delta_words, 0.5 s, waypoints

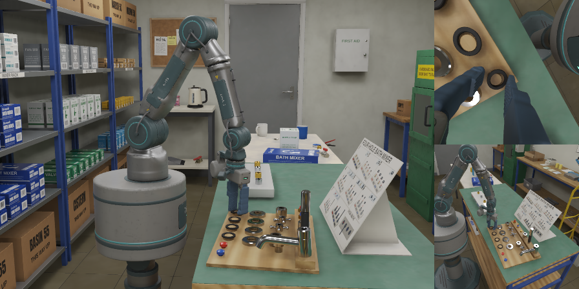R 57 497 1563, -4 100 6, -54 -7 84, 43. Base. Camera 528, 0 17 98, 100 0 0

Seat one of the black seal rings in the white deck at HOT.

R right 2 up 22 near 3 open 5 B500500500
